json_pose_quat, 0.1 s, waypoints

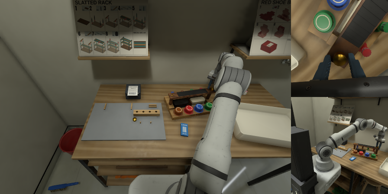R 700 -328 151, 0 0 -100, 66 76 0, 36. Base. Head 0 44. Camera 6 150 733, 72 0 -69, 0 -100 0
{"arm": {"position": [0.700, -0.328, 0.151], "rotation": [0.002, -0.350, -0.937, 0.000], "gripper": 0.036}, "base": [0.000, 0.000, 0.000], "head": [0.000, 0.767]}

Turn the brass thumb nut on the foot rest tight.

{"arm": {"position": [0.700, -0.328, 0.150], "rotation": [0.002, -0.352, -0.936, 0.000], "gripper": 0.021}, "head": [-0.010, 0.767]}
